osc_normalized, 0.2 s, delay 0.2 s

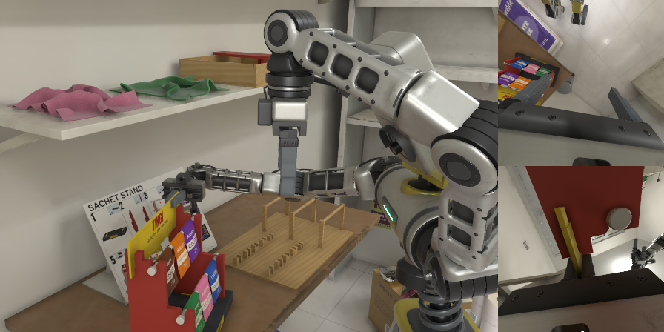R 607 -200 315, 17 99 1, -99 17 0, 4. L 339 219 543, 0 0 -100, 0 100 0, 110. Base. Camera 374 902 774, 3 -95 -31, -100 -4 1

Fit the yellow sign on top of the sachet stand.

[0.000, 0.000, 0.000, 0.000, 0.000, 0.000, 0.34, 0.000, 0.000, 0.000, 0.000, 0.000, 0.000, -1.00, 0.000, 0.000, 0.000]
